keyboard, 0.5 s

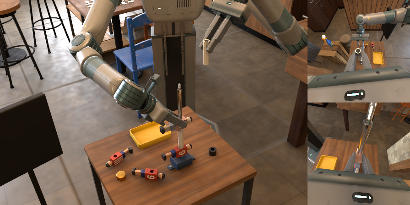R 44 770 930, 61 72 32, 46 0 -89, 24. L 139 525 1007, -57 67 -47, -64 0 77, 20. Base. Camera 978, -4 59 81, 100 6 0

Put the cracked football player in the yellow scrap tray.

R> a1 r94 w1 x24 L> x20
